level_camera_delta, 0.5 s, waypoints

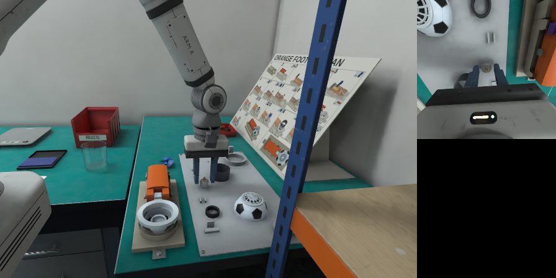R 6 329 557, 0 100 0, -98 0 -20, 34. Base. Camera 359, 2 36 93, 100 -5 0

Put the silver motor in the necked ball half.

R499501500500500500467 B500500500
